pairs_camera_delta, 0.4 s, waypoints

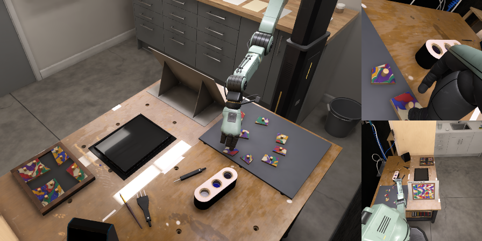R 223 101 1284, 0 72 70, -22 68 -70, 17, tips 19 31 148, 20 81 150, 8 53 89, -13 49 79. Base. Camera 1027, 0 -72 -69

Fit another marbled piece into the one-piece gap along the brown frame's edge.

position x=-1 y=+4 z=+5 rotation rx=-0.3 ry=+0.1 rz=+0.1 grip=-1 thumb thumb_x=+0 thumb_y=+1 thumb_z=+0 index index_x=+0 index_y=-2 index_z=+0 middle middle_x=+0 middle_y=+0 middle_z=+0 ring ring_x=+0 ring_y=+0 ring_z=-1 | base forward=+0 left=+0 turn_left=+0.0
